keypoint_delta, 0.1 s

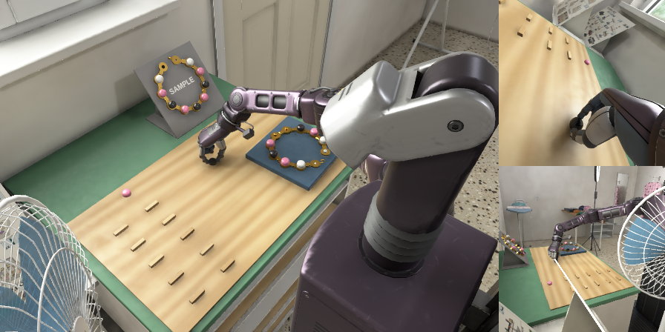R -105 771 784, 0 100 0, -98 0 -22, 8, tips 13 25 104, 14 55 105, 5 36 59, -8 34 53, -18 33 48. Base. Camera 793, 0 71 70, 100 0 0

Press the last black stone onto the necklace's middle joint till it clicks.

R505472503491500498508500502t501511497i501490497m500500498r500500499l501500498 B500500500
